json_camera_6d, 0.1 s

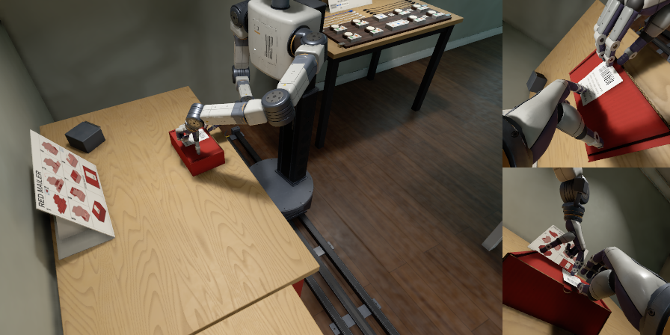R -193 -180 1501, -69 71 11, -49 -36 -79, 17, tips 15 30 124, 21 62 125, 4 62 125, -12 62 121, -28 65 109. L -256 -95 1436, -3 79 61, 59 50 -63, 96, tips 15 12 123, 24 -106 124, 7 -111 125, -10 -41 66, -21 -39 59. Base. Camera 1041, -1 -71 -71
{"right": {"position": [-0.193, -0.180, 1.501], "rotation": [0.527, 0.599, -0.603, -0.494, -0.361, -0.791], "gripper": 0.017, "thumb": [0.015, 0.030, 0.124], "index": [0.021, 0.062, 0.125], "middle": [0.004, 0.062, 0.125], "ring": [-0.012, 0.062, 0.121], "little": [-0.028, 0.065, 0.109]}, "left": {"position": [-0.256, -0.095, 1.436], "rotation": [0.805, -0.342, 0.486, 0.593, 0.502, -0.629], "gripper": 0.096, "thumb": [0.015, 0.012, 0.123], "index": [0.024, -0.106, 0.124], "middle": [0.007, -0.111, 0.125], "ring": [-0.010, -0.041, 0.066], "little": [-0.021, -0.039, 0.059]}, "base": [0.000, 0.000, 0.000]}

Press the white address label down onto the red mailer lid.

{"right": {"position": [-0.174, -0.198, 1.501], "rotation": [0.526, 0.600, -0.603, -0.496, -0.360, -0.790], "gripper": 0.016, "thumb": [0.015, 0.032, 0.124], "index": [0.021, 0.061, 0.125], "middle": [0.004, 0.062, 0.125], "ring": [-0.012, 0.063, 0.122], "little": [-0.027, 0.064, 0.109]}, "left": {"position": [-0.251, -0.102, 1.433], "rotation": [0.803, -0.345, 0.485, 0.595, 0.481, -0.643], "gripper": 0.096, "thumb": [0.015, 0.012, 0.123], "index": [0.023, -0.107, 0.124], "middle": [0.004, -0.108, 0.126], "ring": [-0.010, -0.041, 0.065], "little": [-0.021, -0.039, 0.060]}, "base": [0.000, 0.000, 0.000]}
